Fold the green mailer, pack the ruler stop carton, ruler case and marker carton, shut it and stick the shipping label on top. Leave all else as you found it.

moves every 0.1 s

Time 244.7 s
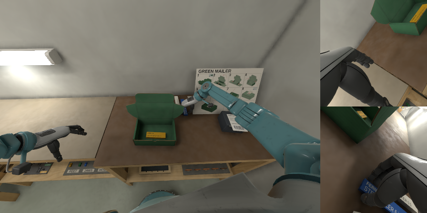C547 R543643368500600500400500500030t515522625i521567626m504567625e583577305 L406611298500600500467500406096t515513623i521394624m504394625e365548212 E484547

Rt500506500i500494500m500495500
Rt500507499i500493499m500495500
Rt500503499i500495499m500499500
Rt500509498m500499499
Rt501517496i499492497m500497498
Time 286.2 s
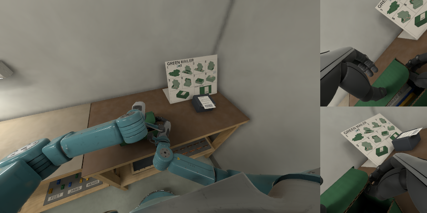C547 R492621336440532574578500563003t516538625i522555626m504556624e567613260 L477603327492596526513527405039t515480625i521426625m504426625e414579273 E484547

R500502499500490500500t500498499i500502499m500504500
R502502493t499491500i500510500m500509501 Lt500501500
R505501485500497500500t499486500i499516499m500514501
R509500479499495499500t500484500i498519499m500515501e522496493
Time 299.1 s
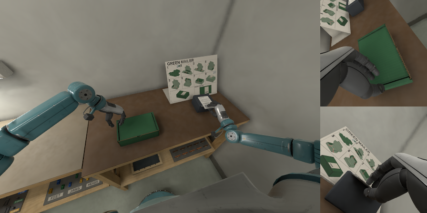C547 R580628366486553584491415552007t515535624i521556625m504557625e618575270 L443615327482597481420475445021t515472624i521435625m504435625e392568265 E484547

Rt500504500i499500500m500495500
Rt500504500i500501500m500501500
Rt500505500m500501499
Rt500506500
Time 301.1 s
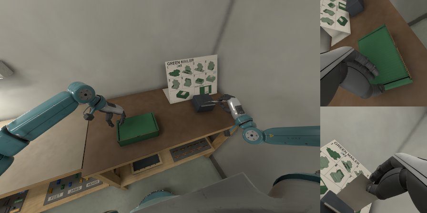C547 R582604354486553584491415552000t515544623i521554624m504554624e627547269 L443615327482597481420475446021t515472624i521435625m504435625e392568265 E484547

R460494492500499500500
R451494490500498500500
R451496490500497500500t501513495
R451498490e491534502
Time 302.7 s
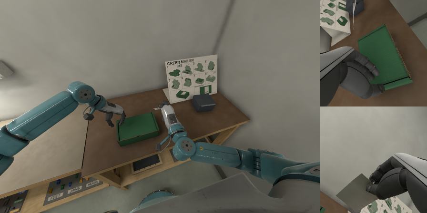C547 R499600338478553582486415551000t515544623i521554624m504554625e586603275 L443615327482597481420475446021t515472624i521435625m504435625e392568265 E484547

R451501491500498500500e455516502
R451501490500497500500e455512501
R453502490e457509500
R465503493500498501500e468505500
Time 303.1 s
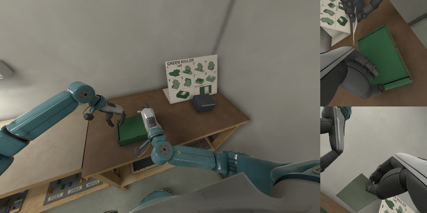C547 R478601334476553581484415551000t515544623i521554624m504554625e566608276 L443615327482597481420475446021t515472624i521435625m504435625e392568265 E484547

R478504495
R490503498 L500500500
Rt500513495i500489496
hold
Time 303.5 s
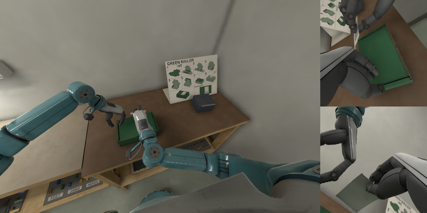C547 R472602333474553581484415550000t515543623i521554624m504554625e561609276 L443615327482597481420475446021t515472624i521435625m504435625e392568265 E484547

hold
R500509500
R500517500
R500520500
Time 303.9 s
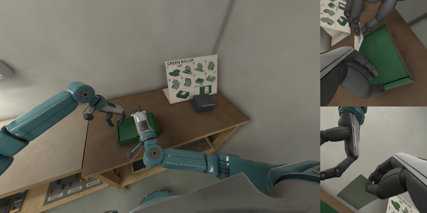C547 R472606333474553581484415550000t515543623i522553624m504554625e561610275 L443615327482597481420475445021t515472624i521435625m504435625e392568265 E484547

R500518501
R500515500
R501513497
R502513494
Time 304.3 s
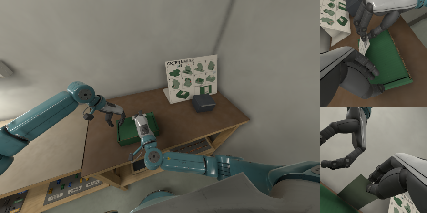C547 R472612333474553581484415550000t515543623i522553624m504554625e562610273 L443615327482597481420475445021t515472624i521435625m504435625e392568265 E484547

R503514492 L502501500
R503515490 L511504503
R503516489e503501496 L520508506
R504517491 L525510508
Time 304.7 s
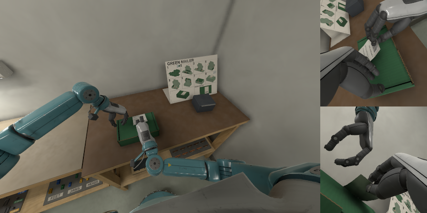C547 R473619329474553581484415550000t515543623i522553624m504554625e563611270 L447617328482597481420475446021t515472624i521435625m504435625e395569267 E484547

R503516493 L526510508500499500500
R502515495 L526510507
R501512496 L525509507
R500507498 L520509506
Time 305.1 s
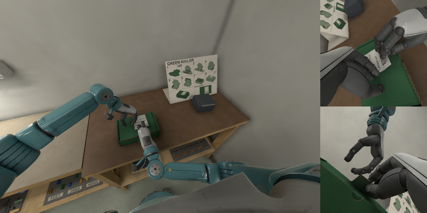C547 R474625327474553581484415550000t515543623i522553624m504554625e563612269 L458621331482597481421475445021t515472624i521435625m504435625e404571272 E484547

L514509504
L507506502
Le501497502
R500500500
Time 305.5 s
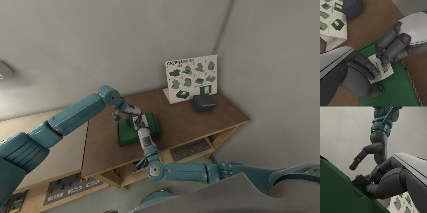C547 R474626326474553581484415550000t515543623i522553624m504554625e563612268 L462624332482597481420474445021t515472624i521435625m504435625e407572274 E484547

hold
Rt500510496i499493497m501495498 L500501500
R500499501t500503499i499497499m500498499 L501505500
R500498501t500499500i500501500m500501500 L501510500
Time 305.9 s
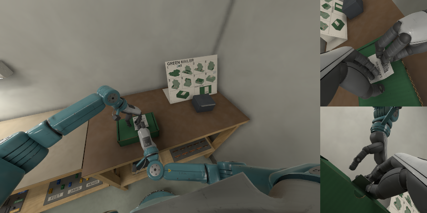C547 R474626327474553581484415550000t515543623i522553624m504554625e563612268 L462624332482597481421475445021t515472624i521435625m504435625e407572274 E484547

R499497502t500499500 L500513500
R499497502t500498500i501502500m500502500 L500513500
R499497502t500498500i500503500m500503500 L498512500
R500497501t500494500i500507500m500506500 L497511499i500496501m500496502
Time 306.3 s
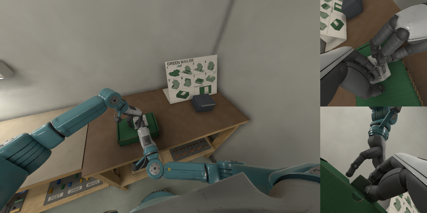C547 R474625328474553581484415550001t515539624i522555624m504556625e563612269 L463627333483597482420476445017t515472624i521440624m504439623e407573274 E484547

R501497498t500488500i500510501m500509500 Li500494502
R502497495t500488500i499508501 Li500492502m500493503
R503498491t499490499i499505501m500505501 Li501491503m500492503
R504499487 Li501490503m500491504
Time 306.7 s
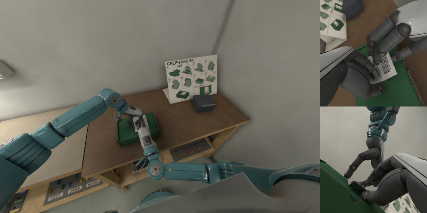C547 R474624326474553581484415550024t516525625i521564625m504564625e564612268 L463627333484597482420476445016t515471624i521441624m505440623e408573273 E484547

R504499484i500501500m500501500 Li501489503m499490504
R504499484t498499499m500501500 Li500488503m499490504
R505499484t498501499 L495510500499499502500i500487503m499489504
R505499481t497502499 Li500486503
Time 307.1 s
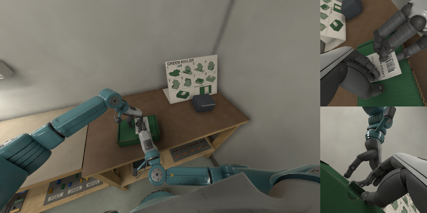C547 R476624322474552581485415550026t517524624i521565625m504566625e565612266 L464627332484597482420476445017t515471624i521440624m505439623e408573273 E484547

R506497479 Li500485503m498488505
R506496479t496502499 Li500484503m498487505
R504496483t496503499 Li500483504m498486506
Rt500502501 Lm498488505
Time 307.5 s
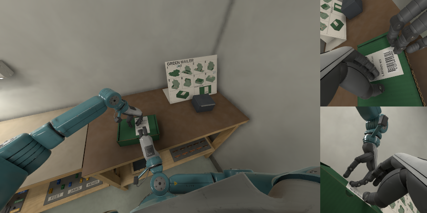C547 R478622315474552581484415550025t514526623i521565625m504566625e568613263 L463627333483597483420476445020t515471624i520437625m504436624e407573274 E484547

Li501485503m498488505
hold
Rt501501500 Lm498487504
Li502484502
R499502502 Lm497487505
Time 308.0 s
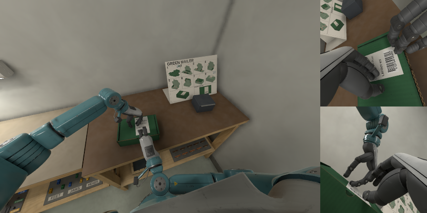C547 R478622315474553581484415550023t515528624i521565625m504566625e568613263 L463626333483597483420476445020t515471624i520437625m504436625e407573274 E484547

R499502503 Li502483503
Li502484503
Li502484503m498486505
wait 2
R516497505e517496506 Li503483502
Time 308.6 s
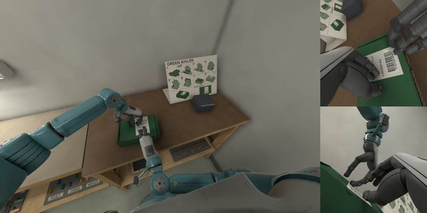C547 R478623316474553581484415550023t515528624i521565625m504566625e567613263 L463626333483597483420476445021t515472624i521436626m504436625e407573274 E484547

R532493509
R533496520
R524502529 L497512501
R512509526 L497508501m498486504
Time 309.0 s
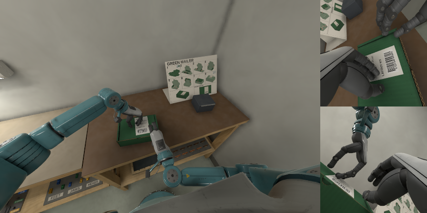C547 R490621323474553581484415550023t515528624i521565625m504566625e579609267 L463626333483597483420476445021t515472624i521436625m504436625e407573274 E484547

R503513515 L497504500498501501500
R500512507 L500504498499507501500m498486504
R499510502 L505506492499512501500i501489501
L508507483499509501500i501492501m499491503
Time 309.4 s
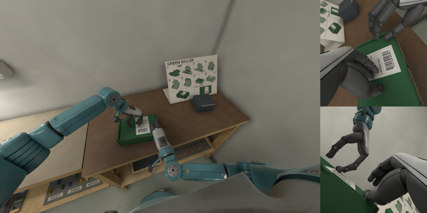C547 R491625326474552581484415550019t514532624i521565625m504566625e580608268 L463625332481597485416475451028t515472624i522427627m502431627e407572274 E484547

R500506501t501495501 L510508475i501495500m500493502
L506509474i500499500m500495501
Rt501491502 L507510475497501500500i500502500m502497501
Rt501490502 L509509484497501501500i500504500m501498501
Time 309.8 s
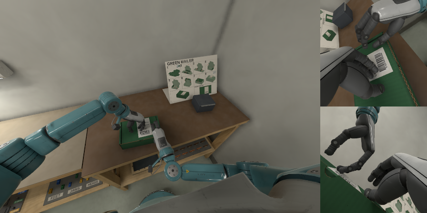C547 R491625326474552581484415550017t515534623i521565625m504566625e579609268 L467625323481597486414476454029t515472624i522426627m502430627e404575271 E484547

Rt501489502 L513508493i500504500m501499501
Rt501488502 L515507499i500504500m502498501
Rt501487502 L514506505m502497501
Rt501486503 L510505514i500499500
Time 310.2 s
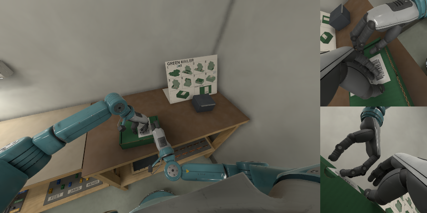C547 R491625326474552581484415550018t515532623i521565625m504566625e579609268 L472626323480597484414475455021t515472624i521436626m504436625e408575273 E484547

Rt502486503 L506504521
Rt502485503 L504503525
Rt502485502 L504503527
Rt502484502 L501503527
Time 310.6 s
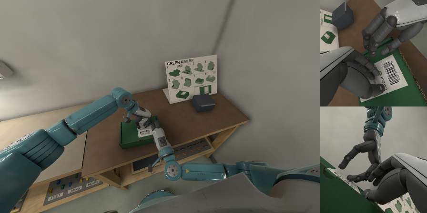C547 R491625326474552581485415550019t515531624i521565625m504566625e579609268 L475626332480597484414475455020t515472624i521436625m505436625e416573278 E484547

Rt502484502 L497503527i500496501m499493503
Rt502483502 L494503526
Rt502482502 L491503524
L484504515m499493503
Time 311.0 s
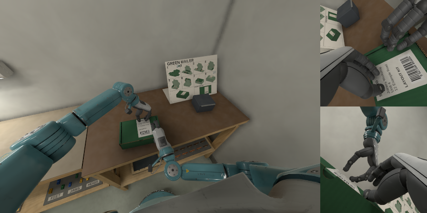C547 R491625326474552581485415550020t515531624i521565625m504566625e579609268 L473626342480597484414475455021t515471624i521435625m504435625e424569282 E484547

Rt502482502 L478504505
Rt501481502 L473505497m499495502
L475505492m499499501e477502492
Rt501480502 L484506484m500501500
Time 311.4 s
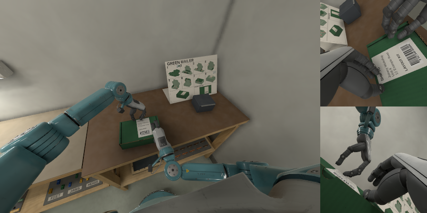C547 R491625326474552581485415550020t515530624i521565625m504566625e579608268 L465625342481597485414476455025t515471624i521433626m504430627e417569280 E484547

L493506479i500501500m500502500
L499507482m501503499
Rt501480501 Lm501502499
Li500498500m501501499
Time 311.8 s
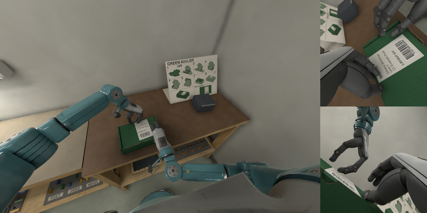C547 R491624326474552581485415550022t515529624i521565625m504566625e580608268 L463626338480597485415475454022t515472624i521436625m503434626e412571277 E484547

L502505495m501501499
Lm502501499
Rt500480502
L502504496m502502499
L502500498i500497501
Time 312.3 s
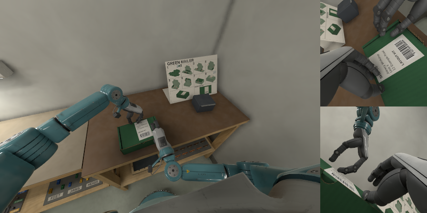C547 R491624326474552581485415550022t516528624i521565625m504566625e580608267 L463626337480597485415475454022t515472624i521436625m503434626e412571277 E484547

R500507502 L501496499m502503499
R500502502 L501491500i500497501m503504499
R501495501 L501488498i500500501m501502500
R504483500t499482501e507496505 L505491486499497500500i500502500m500499500
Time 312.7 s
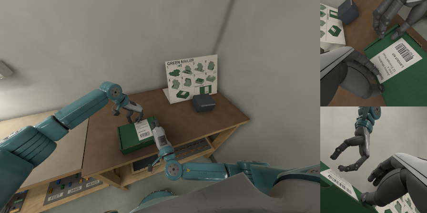C547 R491622326474553581484415551032t517519626i521565625m504566625e580608267 L463622336480597484415474455022t515472624i521433626m505437625e411570277 E484547

R509473499500500499500t498487501 L510496471500494500500
R518469503498497498500t499502500 L513501463500492500500m499499500
R525473507495495496500t499514499 L512503463500492500500
R531478509493493495500t500517499 L512507464499492500500
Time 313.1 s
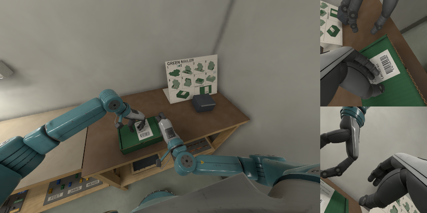C547 R499610327472558576478419554033t515518626i521565625m504566625e590603271 L468622321481597482421474445021t515472624i521435626m504435625e404573271 E484547

R534483509493493495500 L510510466499493499500e489509487
R536488509494493495500t500507499 L506513478499495499500
R537491509494493496500e543453508 L502514492
R538494509493494496500e541448505 L500510500500500500500
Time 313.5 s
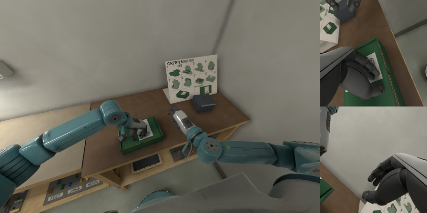C547 R515605331469567567467426559023t515528625i521565625m504566625e609585275 L471626313484597481424475440019t515472624i521437625m504437624e401577267 E484547

R536496508493494496500 L500504501
R527497506495495496500 L504497502m500498501
R517499504497497497500 L510491504i500496501m500497502
R508500503 L513493506i500498500m500498501
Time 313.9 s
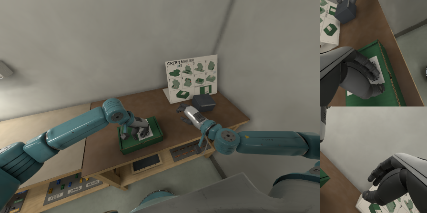C547 R525604332468573561460432561023t515528624i521565625m504566625e620568274 L474624314483597480424475441021t515471624i521435626m504435626e403576269 E484547

R503500501 L513501505m500499500
L507508503i500501500
L502511501m500501500
hold
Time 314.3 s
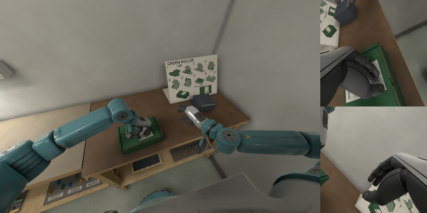C547 R526604333468573561460432561023t515528624i521565625m504566625e620567274 L477627316484597481423475441020t515471624i521437625m504437625e407577270 E484547

R500501500 L500504500i500499500
L505498501m500498501
L510491503i500497501m500497501
L513493505
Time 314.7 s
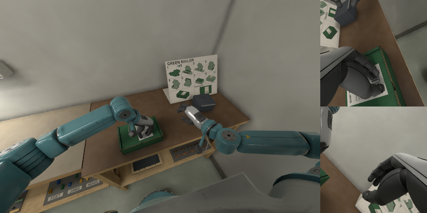C547 R526605332469573561460432561023t515528624i521565625m504566625e620567274 L479624317483597480424475441021t515471624i521435626m504435626e409577272 E484547

L513501505
L508509503i500501500
L503510501m500501500
L500507500
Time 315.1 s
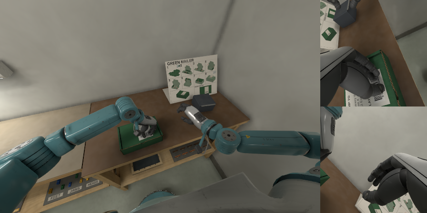C547 R526605333469573561460432561023t515528624i521565625m504566625e620567274 L483626318484597481423475441020t515471624i521437625m504437625e412577273 E484547

hold
Li500498500m500498501
Li500497500m500497501
Li501496500m500496501
hold
Li501496501m500495502
hold
R500500500 Li500496502
R500500499 Li500495502m500495503
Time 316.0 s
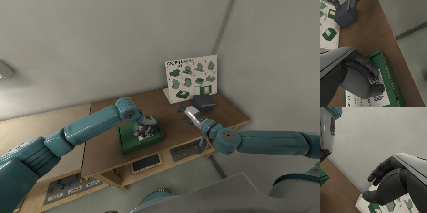C547 R526605333469573561460432561023t515528624i521565625m504566625e620567274 L483627318484597481423476441020t515471624i521437624m504437624e412577273 E484547

Lm500494503
L498505499
hold
Li500494501
L498501499t500505500i500488501m500487502
L498494499t500510500i500481501m500482502
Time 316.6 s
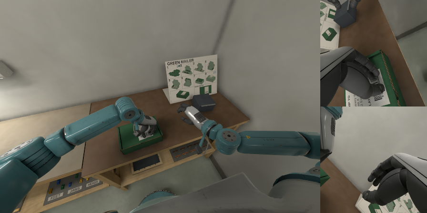C547 R526605332469573561460432561023t515528624i521565625m504566625e620567274 L482626318483597481423475441022t515472624i521434625m504435625e412577273 E484547

L494483498500499500500i500481500m500480501
L486471496502497499500i500493500
L475468492503495498500i500503499m500501499
L466474489504494498500i500507500m500507499
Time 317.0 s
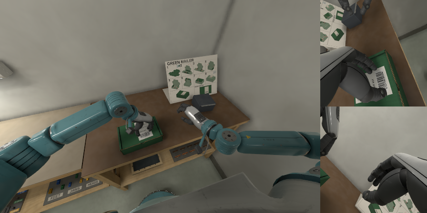C547 R526604332468573561460432561023t515528624i521565625m504566625e620567274 L476616316485597483426478437048t515481624i521419626m504417626e405574271 E484547

L462481487504495498500m500508499
L460485486503495498500
L459487486503495498500e464490471
L458489487504495499500
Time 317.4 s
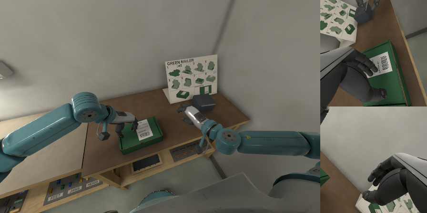C547 R526604332468573561460432561023t515528624i521565625m504566625e620567274 L460609311490599488430484430042t515482624i521425626m504424625e389571260 E484547

L458491487504495499500
L458493486503494498500
L458493486503494498500
L458494486503495498500
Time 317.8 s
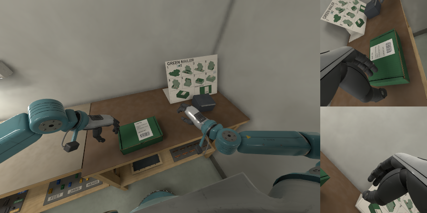C547 R526604332468573561460432561023t515528624i521565625m504566625e620567274 L442605305493600493436491424042t515482624i521425626m504424625e376566243 E484547

L457495486504495498500
L457495486504495498500
L464496488503496499500
L475498492502497499500
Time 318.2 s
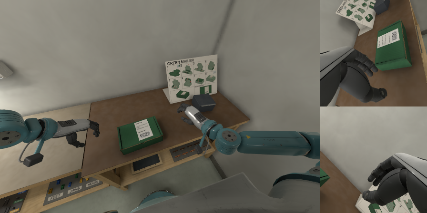C547 R526604332468573561460432561023t515528624i521565625m504566625e621567274 L424603300496600499441497419042t515482624i521425626m504424625e368559225 E484547

L486499496
L494499498500499500500
hold
hold
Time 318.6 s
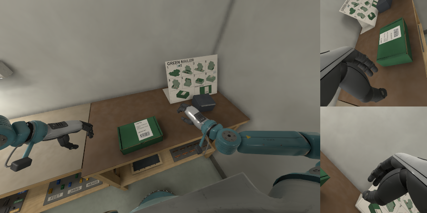C547 R526604332469573561460432561023t515528624i521565625m504566625e620567274 L421603298497600499443498418042t515482624i521425626m504424625e366557221 E484547

hold
hold
hold
hold
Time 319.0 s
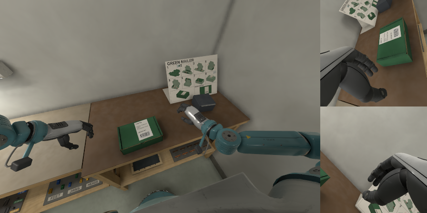C547 R526604332469573561460432561023t515528624i521565625m504566625e620567274 L421603298497600499443498418042t515482624i521425626m504424625e366557221 E484547

hold
hold
hold
hold
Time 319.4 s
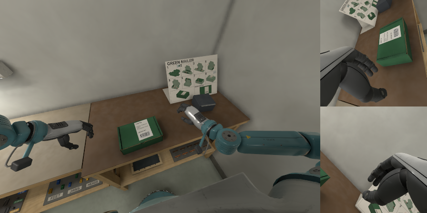C547 R526604332469573561460432561023t515528624i521565625m504566625e620567274 L421603298497600499443498418042t515482624i521425626m504424625e366557221 E484547

done
